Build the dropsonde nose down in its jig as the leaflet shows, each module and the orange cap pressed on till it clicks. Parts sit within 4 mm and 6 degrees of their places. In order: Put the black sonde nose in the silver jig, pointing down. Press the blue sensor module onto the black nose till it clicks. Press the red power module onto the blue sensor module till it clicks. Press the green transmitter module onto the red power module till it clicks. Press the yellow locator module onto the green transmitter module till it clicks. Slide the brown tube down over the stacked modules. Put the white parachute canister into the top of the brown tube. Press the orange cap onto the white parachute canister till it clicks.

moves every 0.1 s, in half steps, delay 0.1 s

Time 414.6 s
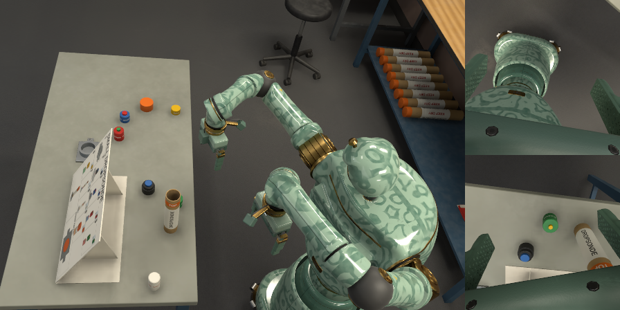C550 R523794494501600501543500410110e564758550 L559767406500600500457500590110e605719350

hold
R502494499 L503494501
R503480501e500490500 L503480501e506482504
R503460501e502474499 L504462501e511466507
R504448501499500503500e502464499 L505448502499500503500e514456510
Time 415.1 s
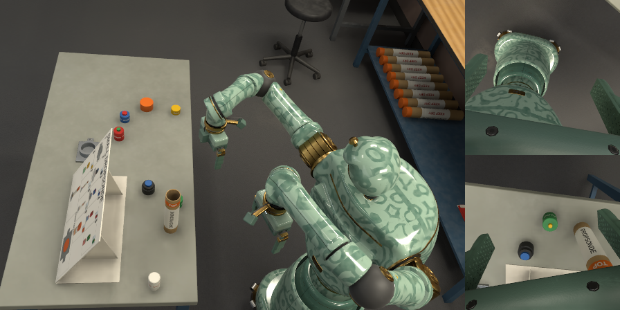C550 R523790494501600501543500409110e564756550 L559763406500600500457500590110e606715351

R504446501e501462497 L505446502e513456512
R502454499500500500500e501462497 L500452500e512458511
R500460500e501462497 L499460498e510462509
R499462498e501464497 L500464500e509464507
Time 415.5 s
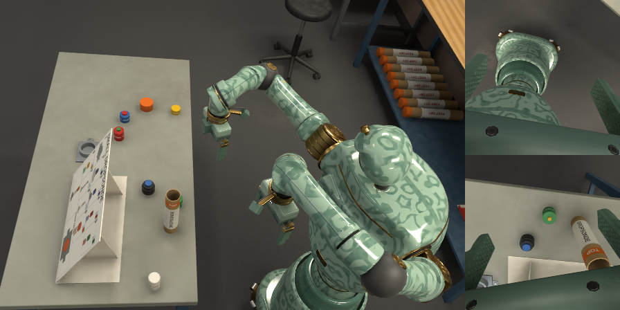C550 R524781495500600500543500410110e564750550 L560754406499600499457500590110e608708353

R502462499e501464497 L500462500e507462508
R502462499e501460497 L500460500e507460508
R500468500e501462497 L499468498502500499500e506464506
R497482499499500498500e499476498 L497482499e503476503
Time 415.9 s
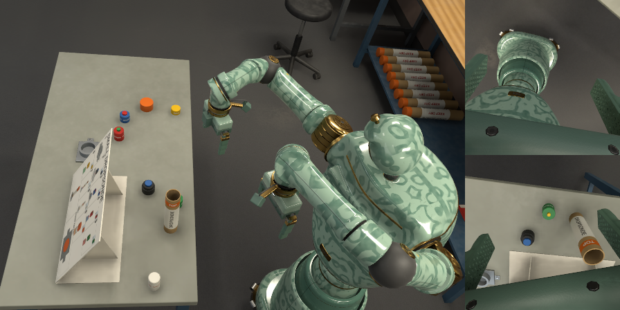C550 R524773494500600501543501410110e564742549 L560746406499600499457500590110e610700355

Re497494499 L497496499e498492501
hold
hold
hold
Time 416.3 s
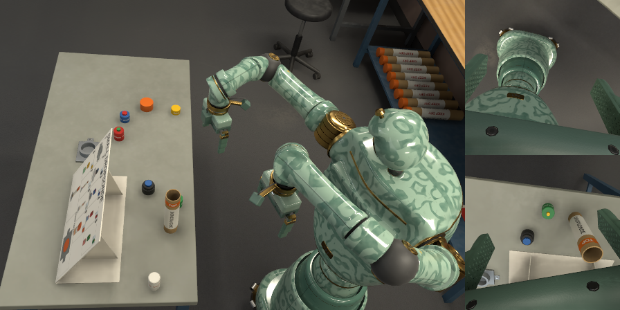C550 R523772494501600500543500410110e564739549 L559745406500600500457500590110e610697355

L502496499500500500500
L502498499 B501498500
B504493501
B508486503
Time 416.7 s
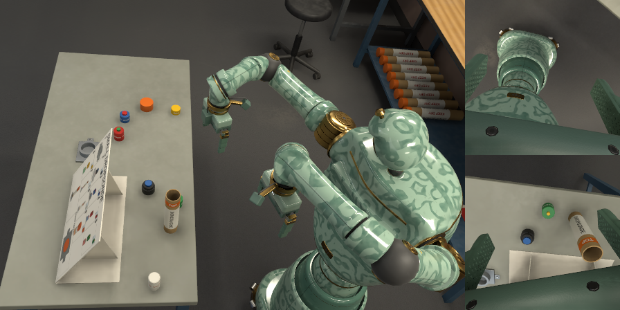C550 R523772494501600500543500410110e564739549 L559745406500600500457500590110e610697355

B512479504
B516473505
B519467506
B522462507
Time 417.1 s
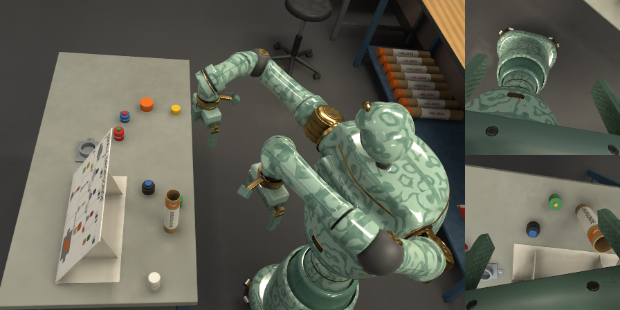C550 R512772500501600500544500410110e551739555 L549745412500600500456500590110e600697362

B524458507
B526454508
B528451508
B529450509
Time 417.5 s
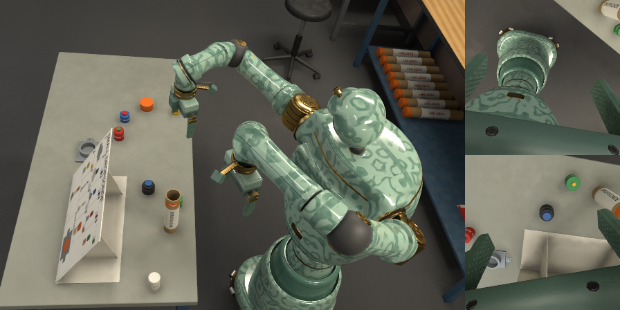C550 R495772508501600500546500411110e537739563 L534745421500600500454500589110e589697370

B529450509
B528451509
B527453508
B526455508
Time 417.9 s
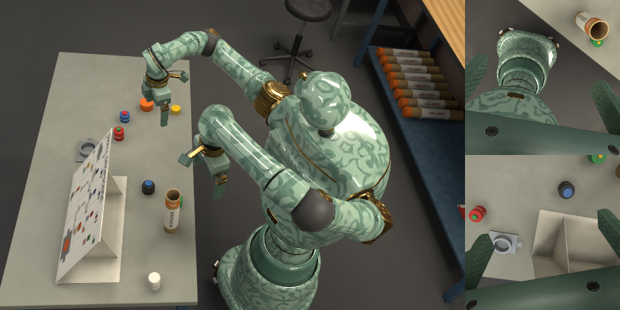C550 R474772517501600500548500412110e514739573 L515745431500600500452500588110e571697382

B524459507
B521464506
B517470505
B514475505
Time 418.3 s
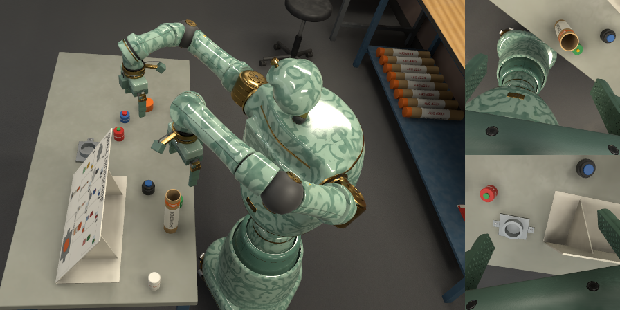C550 R455772525501600500550500413110e492739583 L498745440500600500450500586110e553697393

B510482503
B506489502
hold
hold
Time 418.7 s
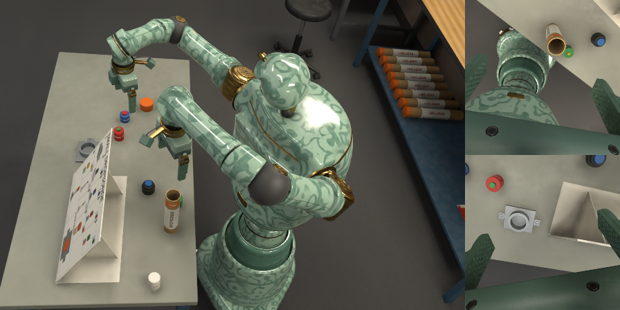C550 R450772527501600500550500414110e486739585 L493745443500600500449500586110e548697396

hold
hold
hold
R489496490500484502500 L521512478500496500500
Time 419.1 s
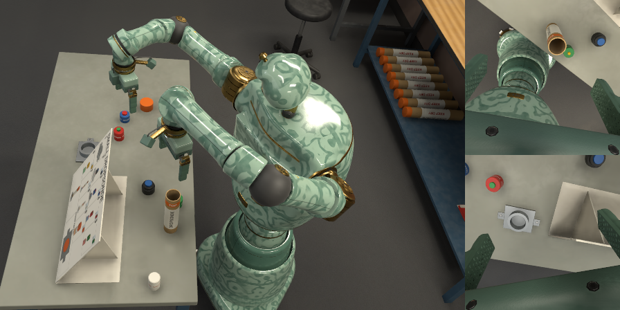C550 R450772527501600500550500414110e486739585 L494745442500600500449500586110e549697396

R479490481500468502500 L545524451500492500500
R472488472501460504500 L562534428500488500500
R472488472499460504500 L569538423500486500500
R473490476499460504500 L573540422500486500500
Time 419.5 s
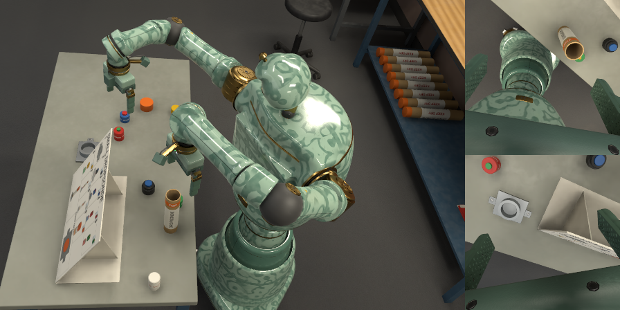C550 R445770522499600501571501429110e482738580 L505751430499600500443499582110e558700381

R474490478499460504500 L573540422500486498500
R473490476499460504500 L572540420500486498500
R471490474501460504500 L574540417500486498500
R471490476501462506500 L574540419500486498500
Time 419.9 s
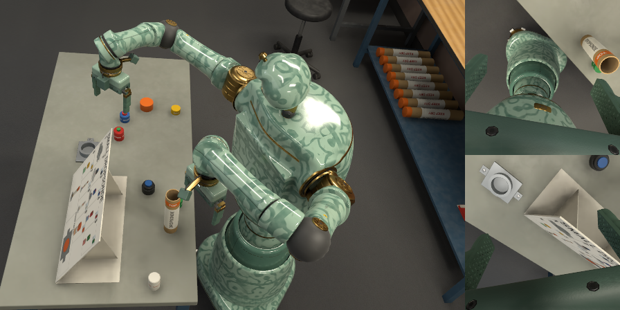C550 R439768517497600500588502453110e477738574 L520760414499600500435499576110e574706365

R473490476500462506500 L574538419500486498500
R473490476499460504500 L574538419498486499500
R471488476499460504500 L574538417498484499500
R473488476499462504500 L572538420500484498500
